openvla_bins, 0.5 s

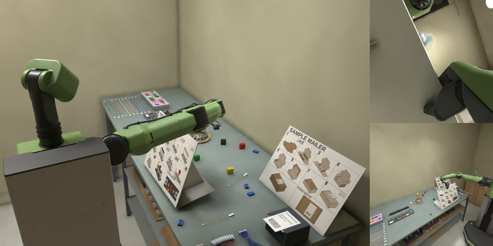R -52 37 1516, -63 58 51, -73 -24 -64, 0, tips 15 38 124, 22 51 126, 5 51 125, -12 51 120. Base. Camera 913, -1 -91 -41

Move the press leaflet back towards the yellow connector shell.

141 130 135 132 140 134 0 128 128 128 128 128 128 128 128 128 128 128 128 128 128 128
